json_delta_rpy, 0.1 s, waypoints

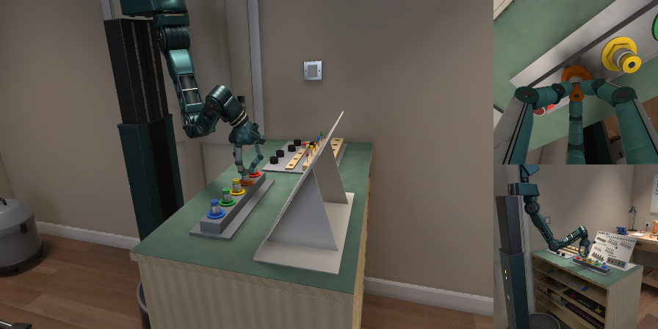R 448 -212 949, -3 -1 -100, -87 -50 3, 14, tips 0 -14 152, 13 8 152, -15 8 152. Base. Camera 905 -1141 1332, -41 85 -33, 91 42 -7

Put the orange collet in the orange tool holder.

{"arm": {"position": {"x": 0.3, "y": 0.0, "z": -2.7}, "rotation": {"roll": -0.1, "pitch": -0.1, "yaw": 0.0}, "grip": 0.00, "thumb": {"thumb_x": 0.0, "thumb_y": 14.4, "thumb_z": -7.3}, "index": {"index_x": -22.0, "index_y": -10.0, "index_z": -13.0}, "middle": {"middle_x": 21.3, "middle_y": -12.6, "middle_z": -13.8}}, "base": {"forward": -0.1, "left": 0.0, "turn_left": 0.0}}
